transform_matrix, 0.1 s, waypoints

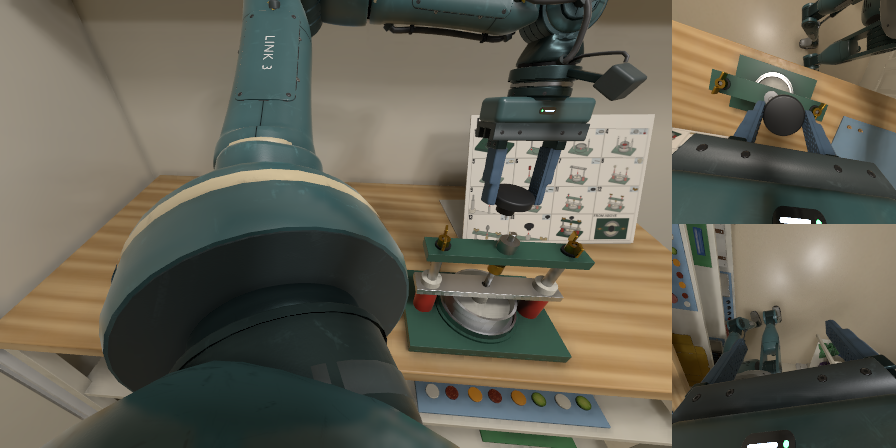R 307 -282 263, 0 0 -100, 0 -100 0, 110. L 382 317 269, -10 -27 -96, -95 30 1, 52. Base. Head 72 39. Camera 55 81 483, 23 74 -63, 95 -30 0
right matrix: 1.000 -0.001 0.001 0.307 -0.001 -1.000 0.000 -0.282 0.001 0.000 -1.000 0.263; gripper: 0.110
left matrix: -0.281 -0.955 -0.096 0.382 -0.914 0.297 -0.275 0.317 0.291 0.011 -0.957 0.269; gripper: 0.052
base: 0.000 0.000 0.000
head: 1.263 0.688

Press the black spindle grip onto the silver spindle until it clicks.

right matrix: 1.000 -0.001 0.001 0.307 -0.001 -1.000 0.001 -0.281 0.001 -0.001 -1.000 0.263
left matrix: -0.346 -0.932 -0.107 0.398 -0.892 0.363 -0.271 0.301 0.291 0.002 -0.957 0.245; gripper: 0.042
head: 1.256 0.689
